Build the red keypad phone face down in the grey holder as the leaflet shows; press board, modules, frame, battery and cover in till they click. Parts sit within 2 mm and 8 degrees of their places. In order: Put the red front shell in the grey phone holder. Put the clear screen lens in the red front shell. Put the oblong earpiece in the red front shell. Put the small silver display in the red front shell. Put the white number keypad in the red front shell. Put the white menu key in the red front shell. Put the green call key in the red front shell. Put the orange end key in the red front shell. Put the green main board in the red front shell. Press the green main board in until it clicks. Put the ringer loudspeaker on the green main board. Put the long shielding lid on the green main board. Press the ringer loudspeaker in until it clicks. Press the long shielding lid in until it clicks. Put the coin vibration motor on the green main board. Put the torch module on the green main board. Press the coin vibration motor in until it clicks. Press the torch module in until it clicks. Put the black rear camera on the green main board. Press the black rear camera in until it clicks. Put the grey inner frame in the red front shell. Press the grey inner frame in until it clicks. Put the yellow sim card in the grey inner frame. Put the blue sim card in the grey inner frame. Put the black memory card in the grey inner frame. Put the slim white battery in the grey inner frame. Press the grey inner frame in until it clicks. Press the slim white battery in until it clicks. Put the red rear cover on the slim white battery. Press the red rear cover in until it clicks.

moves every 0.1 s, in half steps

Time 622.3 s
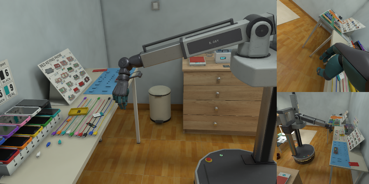C524 R472646529499600497472497404026t515527622i524568623m507568623r491531578l482533571e500591557

B492525499
B495518500
B497510500
hold
hold
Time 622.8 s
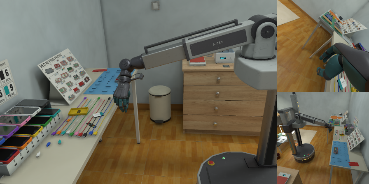C524 R474646522499600497472497404026t515527622i524568623m507568623r491531578l482533571e502591549

hold
hold
hold
hold
R498500531498514502500
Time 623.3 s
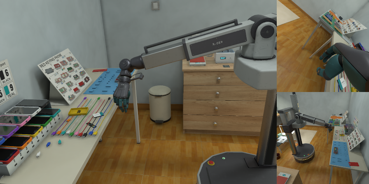C524 R473646523499600497471497404026t515527622i524568623m507568623r491531578l482533571e502591549

R496500562497530505500
R494500585495540505500
R492500595495546507500
R493500601496548509500
R492500599496548509500
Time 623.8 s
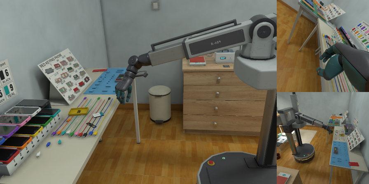C524 R471646547491599494436489424026t515527622i524568623m507568623r491531578l482533571e512592566

R492500599498550511500
R493500601500550510500
R494500599500548510500
R492502599502550510500
R492500597502550510500
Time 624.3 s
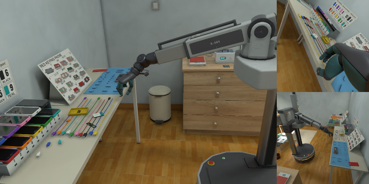C524 R469647575481598499410482461026t515527622i524568623m507568623r491531578l482533571e523595579

R490500598502550510500
R491506593504548509500
R491512583506544509500
R496524552505526505500
R497534519502510502500
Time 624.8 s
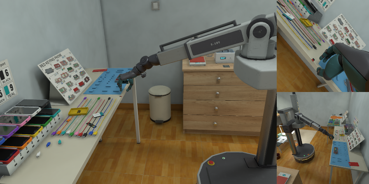C524 R467650595475597508403476494026t515527622i524568623m507568623r491531578l482533571e527599586

R498524502
hold
hold
R498500500
hold
R498502498499500506500
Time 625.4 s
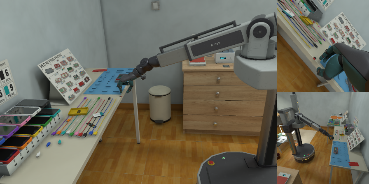C524 R467652595475596509403475494026t515527622i524568623m507568623r491531578l482533571e527602585

R497502493497498515500
R494502489495498525500
R493504485492498532500
R493506485490496534500
R493508485490496534500
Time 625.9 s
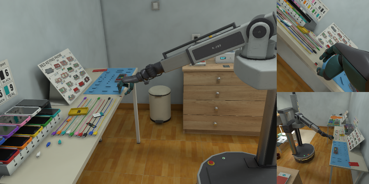C524 R464652591450587502413451494026t515527622i524568623m507568623r491531578l482533571e532611585

R493508487492496534500
R493508487492496534500
R492512489493496528500
R493522495497498519500
R492526500
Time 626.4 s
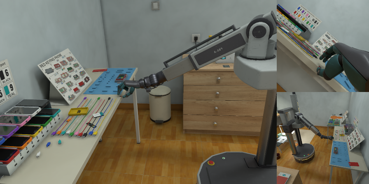C524 R462656588431573497428431495026t515527622i524568623m507568623r491531578l482533571e535625585

R486520503499500504500
R486510503
R490500502
R494494501
R496494501
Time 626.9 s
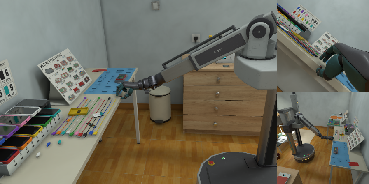C524 R460657589430572496428430496029t515524622i524568623m507568623r491531578l482533571e533628586

R498494500t500503500
R498494502
R498496502t500505500
R498496500
R498494500t500506499
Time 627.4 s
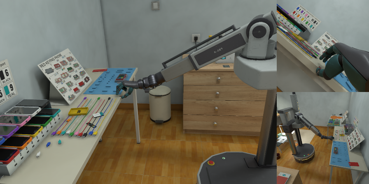C524 R460655589431572496428430496029t515524623i524568623m507568623r491531578l482533571e533626586

R498494500
R498494502t500506498
R496494503t500507498
R494496501500496492500
R490496500504492479500
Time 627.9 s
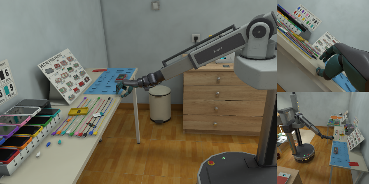C524 R460654589434575495425434494028t516525622i524568623m507568623r491531578l482533571e533624586

R488496500505492471500t500506499i500499500m500499500
R488498500506492466500t500508498i500497499m500497499r500499496l501499497
R490500500506490466500l501499496
R490500502506490466500r500499496
R492500501506492466500r500499496l501499496
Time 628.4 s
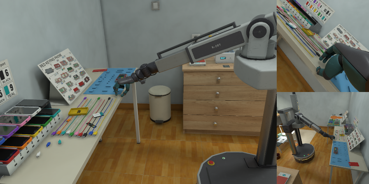C524 R458655588461592495410460483023t516527622i524565622m507565622r492530575l482531567e524611589

R494500501506492466500r500499496l501499496
R496500501506490466500r500499496
R496502501508490466500r500499496l501500498
R494502501508490466500r500500496l501501498
R492500500506490466500
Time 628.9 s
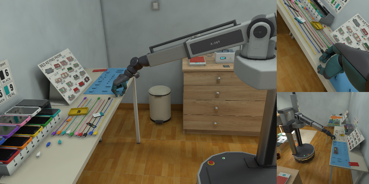C524 R458655588491600499404491473017t516533620i524565622m507565622r492529570l483531562e512601590

R494500501505494473500t499499501i500503501m500499501r500502508l499502509
Rt499501502i500501501m500498501
Ri500500501m500497501
Ri500496500
Rt500503500i500495500m500496500
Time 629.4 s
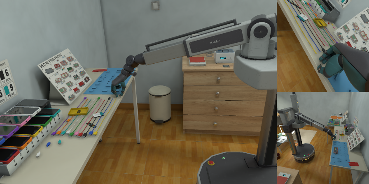C524 R458655589500600501404500472015t515534622i524565623m506562623r492531578l481533571e506598590

Rt500505500i500494499m500495500
Rm500495500
Rt500505500i500497499m500495500
Rt500505500i500499500m500495500
Rt500505500m500495500
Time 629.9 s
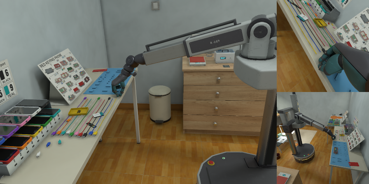C524 R458655589500600501404500472001t515540622i524559622m507554623r492531578l481533571e506598590

Rt500504500m500496500
Ri500498500
Rt500500499i500496499m500500499
Ri500496499m500500499
Ri500496499
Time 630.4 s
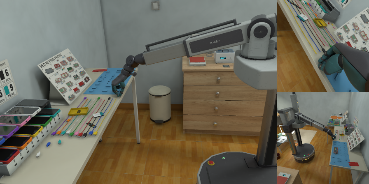C524 R458655589500600501404500472000t515541622i524556621m507553623r492531578l481533571e506598590

Ri500497499
Ri500497499
Rt500504498i499500500m499498499r500500498l501500499
Rt500506498i499500500m499497499r500499496l501499496
Rl502499496
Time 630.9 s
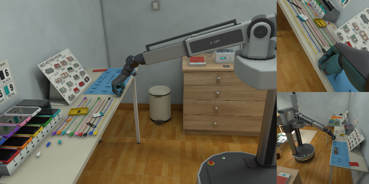C524 R458655589500600501404500472000t515543621i523554621m506553623r492531576l482532568e506598590

Rr500499496l501499496
Rr500499496l501499496
Rt500503499i500499500r500499496l501499496
Rr500499496l501500497
Rr500499496l501500498
R500500498m500497499
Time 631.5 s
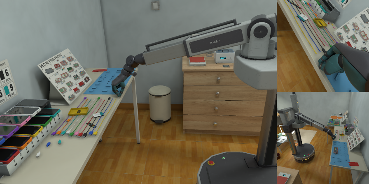C524 R458655589500600501404500472000t515543621i523554621m506553623r492529570l483531562e506598590

Rr500500497
Rt500504499
hold
hold
R496488501m500496498r499500498
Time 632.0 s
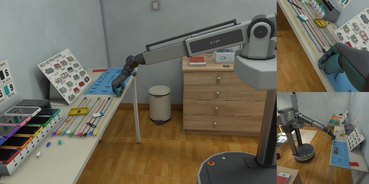C524 R458655588500600500404500472000t515543622i523554621m506552623r492529569l483531561e506598590

R491478504i500498499
R483472505
R481472506
R486482503i500499500
R494494501
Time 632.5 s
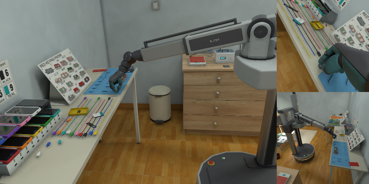C524 R455649589500600501404500472000t515543622i523554621m506552623r492529569l483531561e503593591

hold
hold
R500488500
R500478500t499505498
R500484500
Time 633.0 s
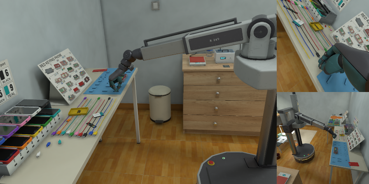C524 R455646589500600500404500472000t515543622i523553621m506552623r492529569l483531561e503591591

hold
hold
hold
B507496500
B519488500
B531480500
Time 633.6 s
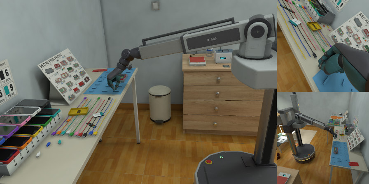C524 R450646593500600501404500472000t515543622i523553621m506552623r492529569l483531561e499590593

B541474500
B545471501
B546470501
B541473500
B533479500
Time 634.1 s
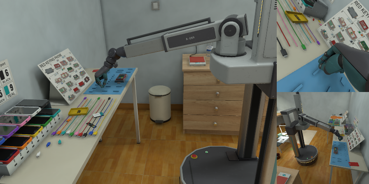C524 R427646610500600500404500472000t515543622i523553621m506552623r492529569l483531561e477590610

B522486500
hold
hold
R504494497
hold
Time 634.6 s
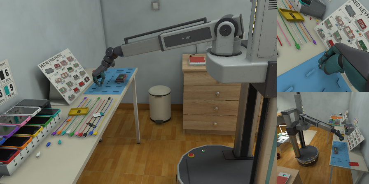C524 R424646613500600501404500472000t515543622i523553621m506552623r492529569l483531561e472590614

hold
hold
hold
R515500524503514504500
R530500551506530509500
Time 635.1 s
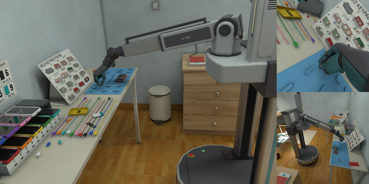C524 R426646616498600502402499479000t515543622i523553621m506552623r492529569l483531561e474590615

R541500567508542511500
R546500579510548510500
R548502582514550512500
R548502582516552509500
R548500582516552509500
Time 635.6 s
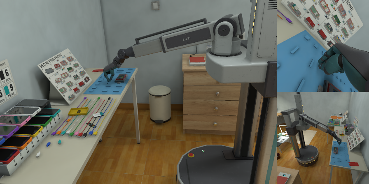C524 R439646638492599515403489524000t515543622i523553621m506552623r492529569l483531561e490593617

R546500583516552507500
R546502583517552505500
R544502581519552503500
R542500580519550503500
R539500574516548501500
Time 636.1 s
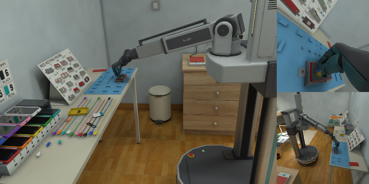C524 R452646661499595531425479563000t515543622i523553621m506552623r492529569l483531561e496596619

R532500559514540499500
R520500541510528498500
R510502522506514499500
hold
R500500502502502500500
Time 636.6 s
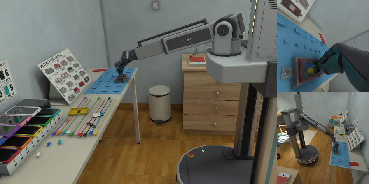C524 R456646669505593536437475573000t515543622i523553621m506552623r492529569l483531561e494598621

hold
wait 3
R498502500
hold
hold
hold
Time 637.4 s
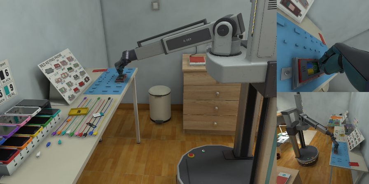C524 R456647669505593537437475574000t515543622i523553621m506552623r492529569l483531561e494599621

R500514500500500498500
R500526498
R498518498
R498504500t499503499m500497499
Rt500501500m500499500r500500499
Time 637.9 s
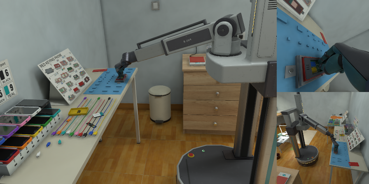C524 R456650669506593536437475574000t515543622i523553621m506552623r492529569l483531561e493601621

R500500500t500499500i500501500m500501500r500500501l500500501
Rr499500500l499500500
Rt500499500m500501500r500500499l501500500
Rt500499500i500502501m500501500r500500499l501500500
Rt500496500i500503501m500503500l501500500
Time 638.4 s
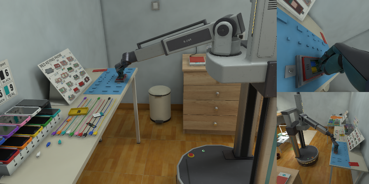C524 R456650669506593536437475574000t516542622i523555621m506554623r492529569l483531561e494601621

Rt499493500i500506502m500508500r500500503l500500502
Rm500507500l500501504
Rr500502505l500501505
Rt500498500r499502505l500501505
Ri500501500l500502504
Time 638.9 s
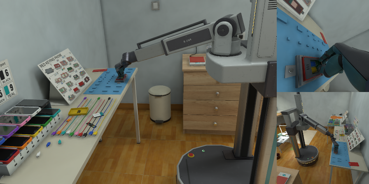C524 R456650669506593536437475574011t515535622i524560622m506561623r492531574l482531566e493601621

Rr500501503l500501502
Rr500500502l500501502
hold
Rl500500503
hold
hold
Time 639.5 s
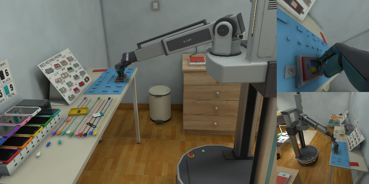C524 R456650669506593536437475574012t515534622i524561623m506561623r491531578l482532570e493601621

R498500498
R497500494
R499500492
R499500492
R497500494
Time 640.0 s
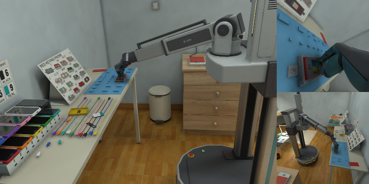C524 R456650668506593536437475574012t515534622i524561623m506561623r491531578l482532570e493601620

R497500494
R499500492
R499498492
R504486497498506500500
R509476506494514501500
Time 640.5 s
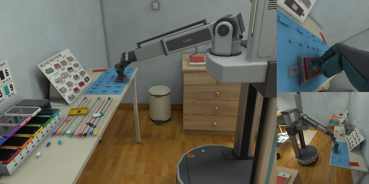C524 R456648666507593535440476576012t515534622i524561623m506561623r491531578l482532570e493600618

R517480515490522502500
R523492522486528503500
R525498526486532503500
R528498527487532505500
R528498527487534507500
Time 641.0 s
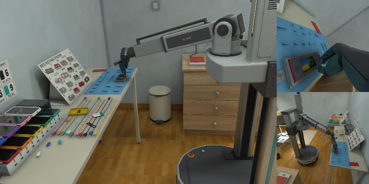C524 R463646672511597521464484592012t515534622i524561623m506561623r491531578l482532570e492595624

R528498527489534506500
R525498526489532506500
R527498525489532508500
R527498525489532508500
R527498523489532508500
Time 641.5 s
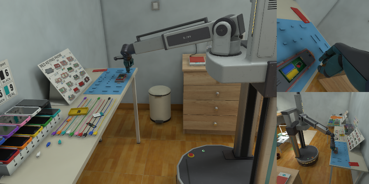C524 R471646679507600507495493600012t515534622i524561623m506561623r491531578l482532570e492592633

R527498523490532510500
R525498524492530510500
R520500519495524507500
R512500512497516505500
R505498505498508502500
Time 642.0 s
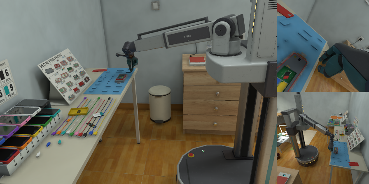C524 R476645683500600500518500598012t515534622i524561623m506561623r491531578l482532570e494590640

hold
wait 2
Rt504501500i501505501m500501500
Rt527512497i503526501m500515503r499503507l500501502
Rt545529486i504555490m500544502r497522529l497506514
Rt545545471i503567474m499568489r492571537l488536531
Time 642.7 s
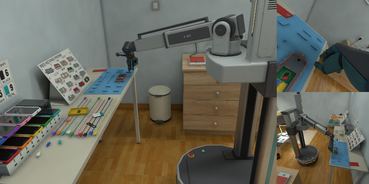C524 R476645683500600500518500598023t540544620i526586623m507577626r490535588l481533574e494590641

Rt523553460i500553470m498570473r493597514l478573520
Rt496546463r494587487l481579496
Rt488528477l486554481
Rt492510492i500502498m499505495l496522483
Rt499496505i501493507m499480515r501496503l499504496
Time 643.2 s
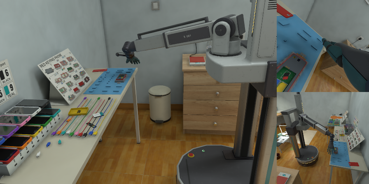C524 R476645683500600500518500598025t558603575i527639594m505647600r482639596l459618584e494590641

Rt494488513i503488512m500428522r503455523l502483513
Rt485482517i502479517m501393492r507407507l511443518
Rt477481513i502481513m501406461r508399470l519418493
Rt481489506i501488508m501448452r505430450l519430469
Rt489493503i500491505l514464468
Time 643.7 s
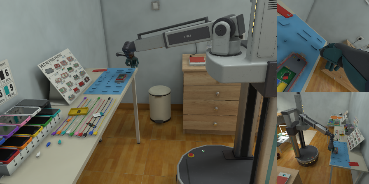C524 R476645683500600500518500598000t536582594i530616613m505532585r490531585l475538586e494590641

Rt497497500i499494503m500497489l507491479
Rt500497502r501500496
R496502489500494500500t500498501r500500499l501499495
R488504470500484500500t500498500m500500499
R482506450502476500500
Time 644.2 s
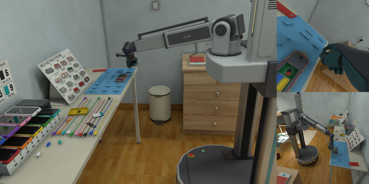C524 R475646680500600500512500599000t533578595i529610616m505529574r492526568l480529565e494590638

R478506439502470500500
R477506435502466500500
R475508435502466500500
R474508436500466502500
R474508438500466502500
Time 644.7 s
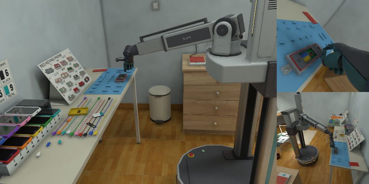C524 R469648663500600503481497598000t533578594i529610616m505529574r492526568l480529565e498592623

R478514449500472502500
R486524468500482500500
R493526485500490500500
R497520494
R498514498498502500500
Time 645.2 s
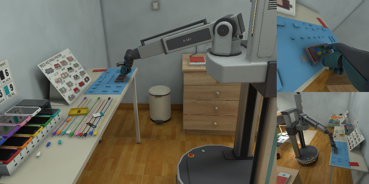C524 R465653655499600503466497594000t533578594i529610616m505529574r492526568l480529565e499596617

R496508499500506500500
R491504498500514500500
R485500495500524500500
R478500494500530500500
R479500496500534500500
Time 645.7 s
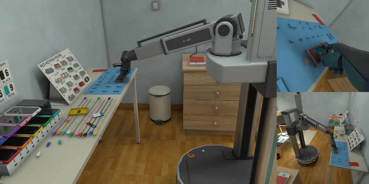C524 R463654654500600503483497598000t533578594i529610616m505529574r492526568l480529565e492597615

R477500496500536500500
R477500496500534500500
R477500498500532500500
R480500500500528498500
R484502501500524498500
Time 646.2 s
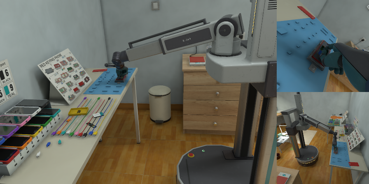C524 R457654653501600503514497599000t533578594i529610616m505529574r492526568l480529565e478598614

R489502504500520500500
R493500503500514500500
R493500503500512500500
R494500503500510500500
hold
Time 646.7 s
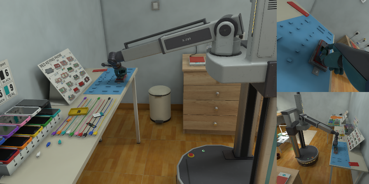C524 R455654654501600503528497596000t533578594i529610616m505529574r492526568l480529565e472598615

hold
R500498500
hold
R498498500
R506488511
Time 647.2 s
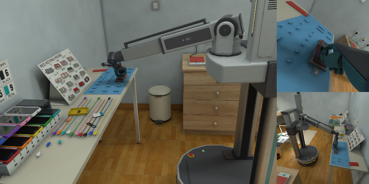C524 R455653654501600503528497596000t533578594i529610616m505529574r492526568l480529565e472598615

R521474526
R540470547498500500500
R556478571496500501500
R566486581
R567488583498500500500
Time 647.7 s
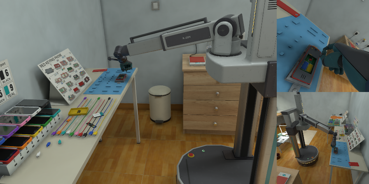C524 R467647669500600501528499596000t533578594i529610616m505529574r492526568l480529565e483592628

R559488572498500500500
R543490555
R526494532
R510498512
hold
